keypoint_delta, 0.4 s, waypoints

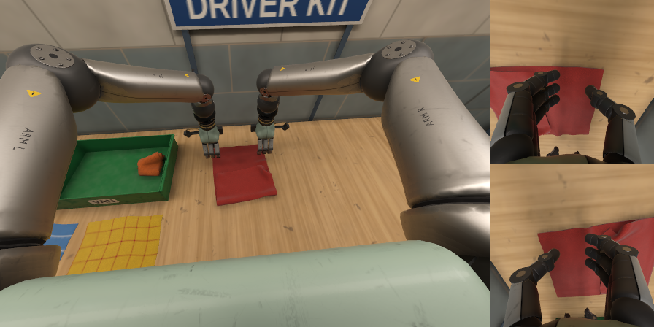R 79 571 492, 0 100 0, 10 0 -99, 40, tips 0 -29 145, 23 28 147, 0 28 147, -23 28 147. L -143 573 470, -1 100 0, -10 0 100, 40, tips 0 30 145, 23 -28 147, 0 -28 147, -23 -28 147. Base. Head -5 55. Camera 653, 0 82 57, 100 0 0

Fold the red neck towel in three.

R481529562502502481505495491t500501500i500499500m500499500r500499500 L503528552500503482505496491t500499500i500501500m500501500r500501500 B500500500
